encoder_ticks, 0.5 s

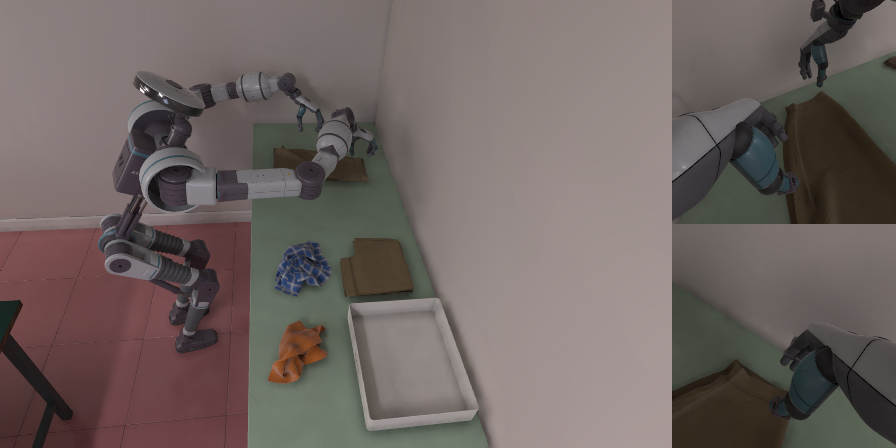R joints 117 15 -80 68 49 -77 69, 976 42 137, 2 9 -100, 97 -23 0, 61, tips 22 17 153, 30 98 155, 6 99 155. L joints 96 59 -53 94 88 -66 13, 807 303 154, -12 -29 -95, -93 37 1, 61, tips 21 -17 154, 30 -99 155, 6 -99 155. Torso joints 348. Base. Camera 30 -1538 1371, 34 64 -69, 91 -42 6
3379,2214,1138,2819,2610,1176,2838,61,22,17,153,30,98,155,6,99,155,3142,2715,1447,3115,3047,1301,2192,61,21,-17,154,30,-99,155,6,-99,155,348,0,0,2048

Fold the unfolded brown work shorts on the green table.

3348,2266,1161,2854,2620,1242,2808,60,22,18,153,30,99,155,6,98,155,3194,2596,1412,2989,3004,1290,2138,60,21,-17,154,30,-99,155,6,-99,155,347,0,0,2048
